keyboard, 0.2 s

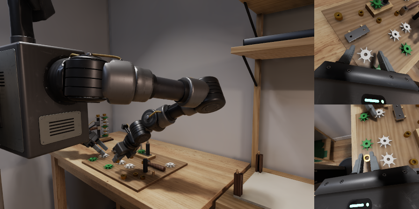R -187 344 886, -56 71 44, 62 0 79, 19. L -299 370 1080, 71 71 3, 5 0 -100, 67. Base. Camera 418, 0 11 99, 100 2 0

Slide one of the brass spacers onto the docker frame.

R> d11 r40 w25 e13 x7
